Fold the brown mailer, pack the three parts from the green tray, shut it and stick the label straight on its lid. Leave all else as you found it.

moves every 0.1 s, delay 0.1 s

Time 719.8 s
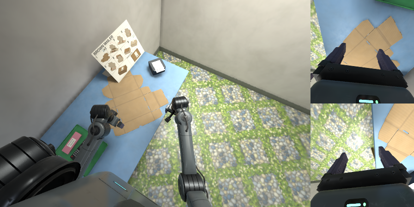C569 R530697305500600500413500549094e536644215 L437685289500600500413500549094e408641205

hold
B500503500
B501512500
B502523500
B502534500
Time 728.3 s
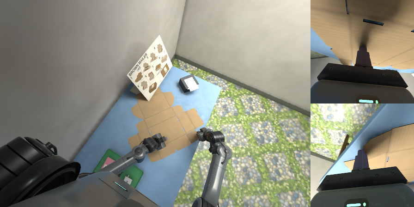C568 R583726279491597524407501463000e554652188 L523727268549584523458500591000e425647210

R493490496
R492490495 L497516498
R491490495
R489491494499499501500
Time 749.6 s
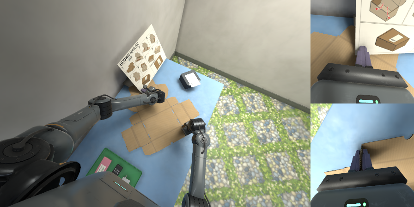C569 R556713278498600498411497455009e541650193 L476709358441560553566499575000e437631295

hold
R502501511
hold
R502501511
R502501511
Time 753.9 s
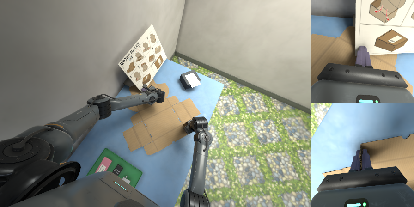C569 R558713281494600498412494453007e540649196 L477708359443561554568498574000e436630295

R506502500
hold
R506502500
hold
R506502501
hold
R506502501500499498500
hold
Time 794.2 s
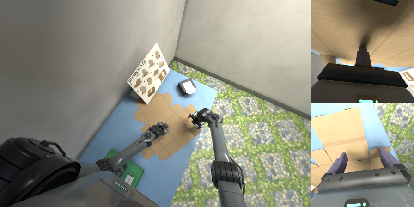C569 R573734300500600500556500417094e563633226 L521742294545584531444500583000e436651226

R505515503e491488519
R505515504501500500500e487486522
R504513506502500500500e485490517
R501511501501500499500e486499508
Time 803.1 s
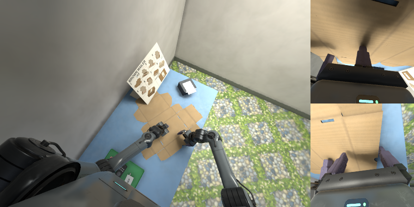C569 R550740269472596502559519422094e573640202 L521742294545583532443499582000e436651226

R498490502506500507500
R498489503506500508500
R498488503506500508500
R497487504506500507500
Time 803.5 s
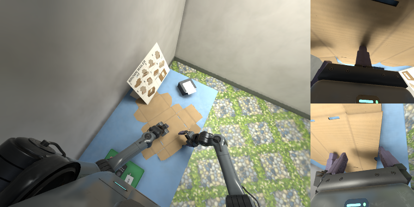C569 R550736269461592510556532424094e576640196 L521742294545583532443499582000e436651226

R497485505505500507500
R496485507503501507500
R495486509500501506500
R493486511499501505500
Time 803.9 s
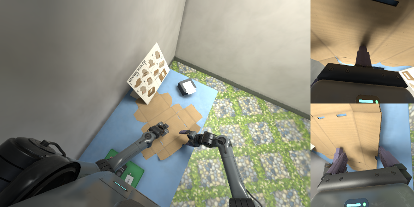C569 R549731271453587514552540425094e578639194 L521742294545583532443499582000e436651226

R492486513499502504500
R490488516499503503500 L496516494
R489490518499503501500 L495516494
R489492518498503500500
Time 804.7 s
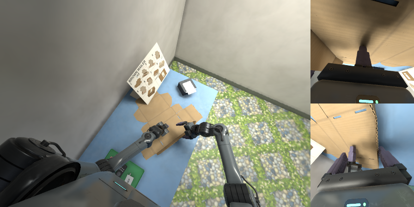C569 R542724284452587512544535417094e575638206 L521742294545583532443499582000e436651226

R488504516500502500500 L494516496
R491503511
hold
hold
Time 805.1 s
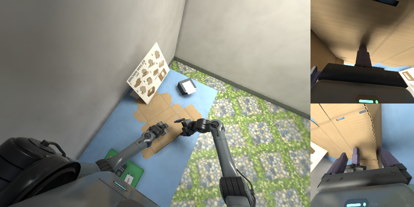C569 R540725288454588510542532415094e571637212 L521742294545583532443499582000e435651226

hold
R493502508
R492503510505500502500
R491504511
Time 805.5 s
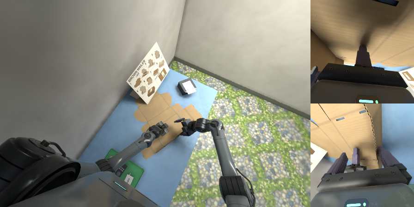C569 R540725288454589509542531415094e571637213 L521742294545583532443499582000e435651226

R491504511505501503500
R491503510
hold
hold
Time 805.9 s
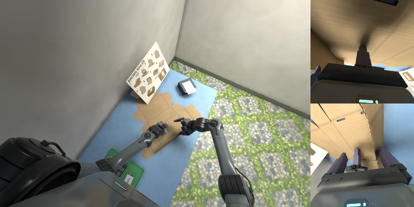C569 R539725289454588510541531414094e570637214 L521742294545583532443499582000e435651226

hold
R491504509
R490505510
R490506511506500503500
R490506511
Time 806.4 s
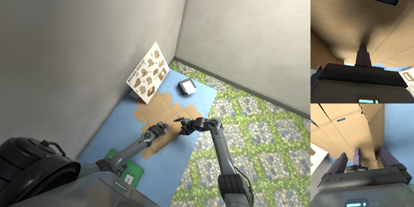C569 R539725290454589510542531414094e570636215 L521742294545583532443499582000e435651226

hold
R490505510
hold
hold
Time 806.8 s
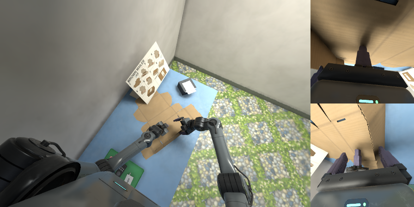C569 R539726290455589509542530414094e570636216 L521742294545583532443499582000e435651226

R490506511
R489507512507500504500
R488508513508500504500
R488509513
hold
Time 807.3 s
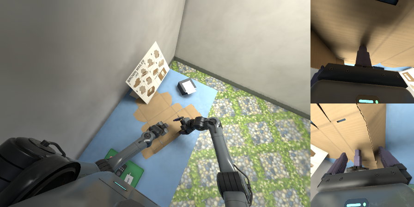C569 R539726290455589509541530414094e569636217 L521742294545583532443499582000e435651226

hold
hold
R491504508
R495501505508499504500
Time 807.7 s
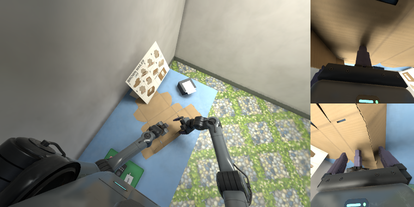C569 R539726291455589509541529414094e569636217 L521741294545583532443499582000e435651226

R498498501507499503500
R500496498506499503500
R501494494
R502494491
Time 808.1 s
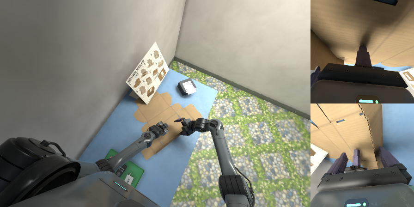C569 R540726289454588511542532415094e571637213 L521742295545583532443499582000e435651226

R505495487503497502500
R508498482502495502500e507502485
R510501480503496502500e507503483
R510503480503496503500e507501482
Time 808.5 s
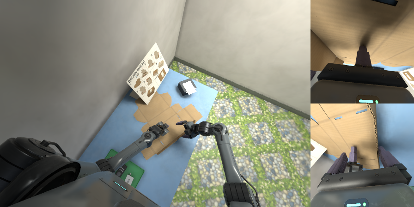C569 R543724283452587512545536418094e575638206 L521742294545583531443500582000e436651226

R511503480503496502500
R511499482503497500500
R508485489502499497500
R508474499500500493500
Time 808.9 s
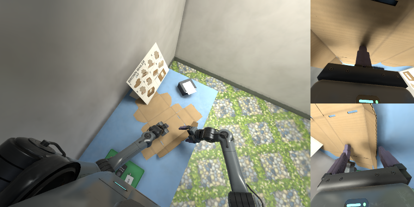C569 R548724275449585514548541423094e578638198 L521742294545583531444500583000e436651226

R516484511500502484500
R525501518500504475500
R529509520500504471500
R531510522500504470500
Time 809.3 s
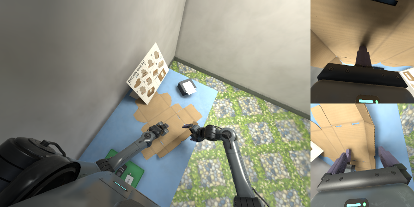C569 R555718279471595515555529421094e581636196 L521742294545583532444500583000e436651226

R532512522500504470500
R531516522501504473500
R528523518501503482500
R523528514500501491500
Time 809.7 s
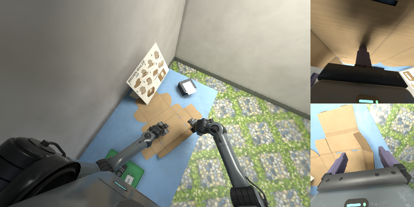C569 R569723290514598516557505418094e580635205 L521742294545583531444500583000e436651226

R515528509500500496500
R508527504
R503526500
R501522499
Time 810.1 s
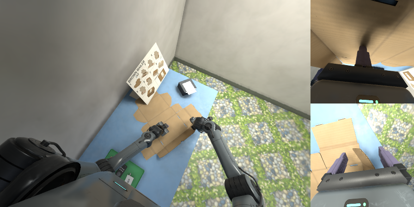C569 R577734294523596515556500417094e576634214 L521742294545583531444500583000e436651226

R500517498
R499512498
R499507498
hold
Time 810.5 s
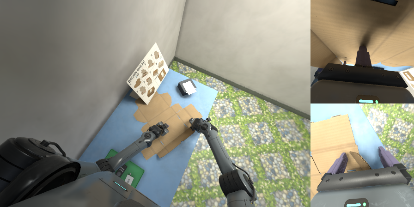C569 R577742295523596516557500418094e572634217 L521742294545583531444500583000e436651226

hold
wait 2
R499501497
R499502496
hold
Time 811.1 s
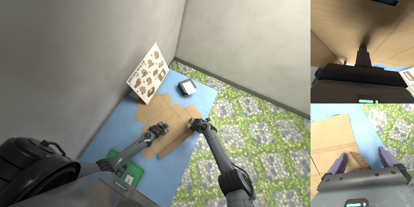C569 R577742295523596516557500418094e572634217 L521742294545583531444500583000e436651226

hold
hold
R500500498
R501500496
R502501495
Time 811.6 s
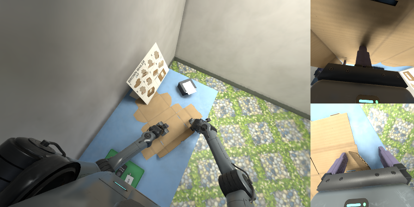C569 R577742294523596516557500418094e572634217 L521742294545583531444500583000e436651226

R503501494
R503501494
R503501493
R503501494
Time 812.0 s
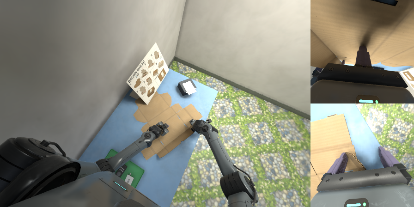C569 R578743292523596516557500418094e573635215 L521742294545583531444500583000e436651226

R503501494
R503501493
R503501493
R503500493
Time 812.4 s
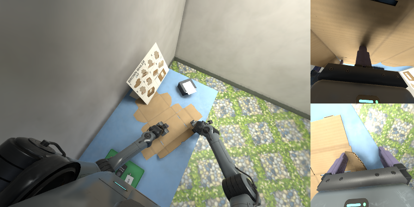C569 R580743290523596516557500418094e575635213 L521742294545583531444500583000e436651226

R503500493
R503501493
R503501493500499500500
R503501493
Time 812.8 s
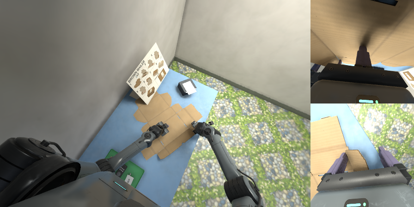C569 R581743288523596516557500418094e576635211 L521742294545583531444500583000e436651226

R503501493
R503501493
R503501493
R502500495
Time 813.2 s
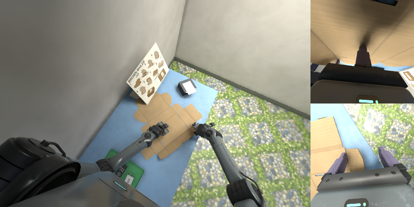C569 R583743286522596516557500418094e578634209 L521742294545583531444500583000e436651226

R502501495
hold
hold
R502501495
R503501493
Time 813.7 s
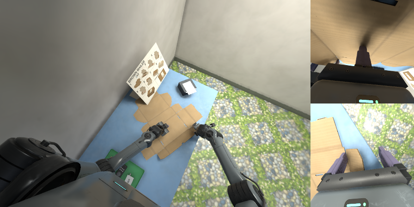C569 R583742286522596517557501418094e579634208 L521742294545583531444500583000e436651226

R504502492
R505503491
R506503489
R507503488
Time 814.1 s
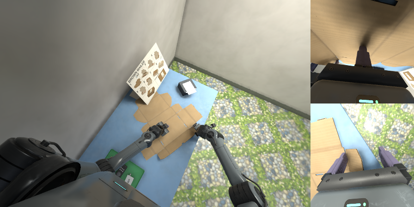C569 R584742285522596518558502418094e580634207 L521742294545583531444500583000e436651226

R506503488
R505503489
hold
hold
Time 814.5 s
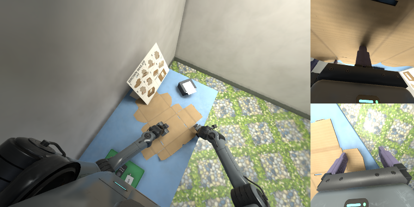C569 R585742283522596518557502418094e581634205 L521742294546583531444500583000e436651226

hold
R502502495
R501499497
R500495499
R498492502
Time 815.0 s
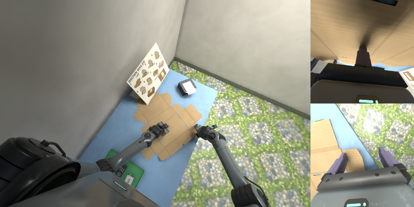C569 R585741283522596517557501418094e581634205 L521742294546583531444500583000e436651226

R497490504
R497490505
R498493504
R498496502
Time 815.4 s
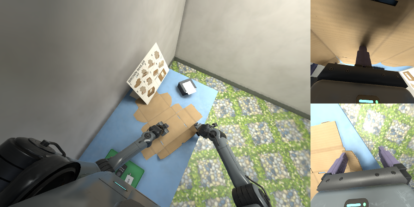C569 R585737285522596516557500418094e582633206 L521742294545583531444500583000e436651226

R498498500
hold
hold
hold
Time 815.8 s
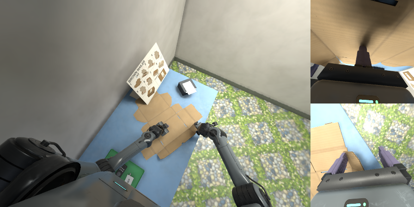C569 R584736286523596516557500418094e582633206 L521742294545583531444500583000e436651226

R499507499
R499513499
R499514498
R500512498
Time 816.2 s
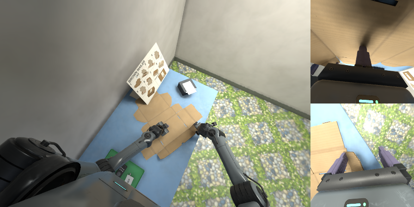C569 R584739287523596516557500418094e581633207 L521742294545583531444500583000e436651226

R500510497
R499508498
R499506498
hold
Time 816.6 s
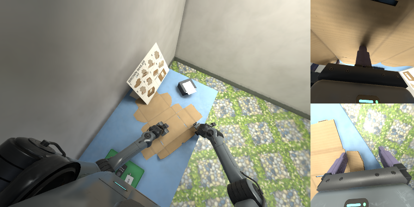C569 R584743287522596517557501418094e579634209 L521742294545583531444500583000e436651226

R500503496
hold
R500499496
R500495496
R500492497
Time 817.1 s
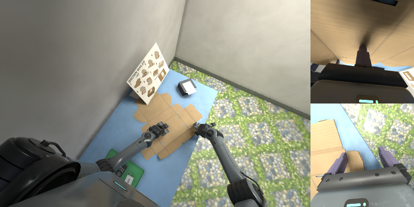C569 R584742286522596516557501418094e579634209 L521742294545583531444500583000e436651226

R499491498
hold
hold
R499505499
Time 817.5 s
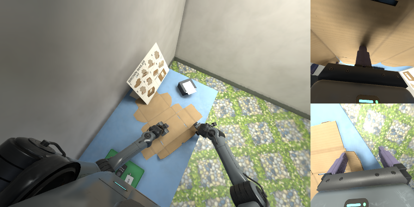C569 R584739286523596516557500418094e580633207 L521742294545583531444500583000e436651226

R499509499
R499510498
R499508498
R499505498
